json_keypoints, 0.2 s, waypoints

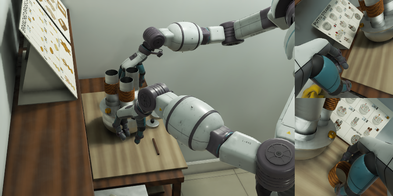R 739 -233 116, 0 0 -100, 92 39 0, 59, tips 21 17 153, 34 97 155, 8 96 155. L 660 304 205, 0 0 -100, -87 49 0, 33, tips 22 -31 153, 34 -84 155, 9 -84 154. Base. Camera 452 1608 1174, 10 -85 -52, -99 -12 1
{"right": {"points": [739.0, -233.2, 236.1, 702.2, -248.9, 116.2, 775.1, -217.8, 116.0], "thumb": [21.5, 16.8, 153.2], "index": [34.1, 96.6, 154.8], "middle": [8.1, 96.5, 154.7]}, "left": {"points": [660.6, 304.0, 325.4, 637.3, 316.7, 205.5, 683.3, 291.1, 205.4], "thumb": [22.0, -31.1, 153.5], "index": [33.7, -84.1, 154.5], "middle": [9.1, -84.3, 154.4]}, "base": [0.0, 0.0, 0.000]}

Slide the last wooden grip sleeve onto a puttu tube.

{"right": {"points": [739.7, -233.7, 293.3, 709.0, -246.4, 173.6, 768.6, -221.0, 173.1], "thumb": [22.5, 38.7, 150.1], "index": [32.8, 85.6, 153.5], "middle": [8.2, 85.1, 152.3]}, "left": {"points": [660.8, 303.9, 325.4, 637.4, 316.7, 205.6, 683.2, 291.1, 205.3], "thumb": [21.8, -31.2, 153.5], "index": [34.2, -84.6, 154.7], "middle": [9.3, -84.2, 154.8]}, "base": [-0.1, 0.1, 0.000]}
